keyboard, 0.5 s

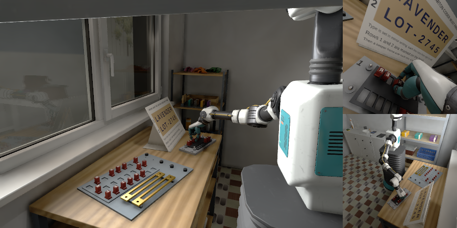R 154 502 1312, -1 100 1, -80 -1 59, 6, tips 15 29 124, 16 58 126, 7 43 70, -10 41 62, -22 40 56. Base. Camera 544, 0 25 97, 100 -2 0

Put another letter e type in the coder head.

> a8 r26 s6 z18 thumb 0 -8 0 index -1 17 -1 middle 0 0 2 ring 0 0 2 little 0 -1 2
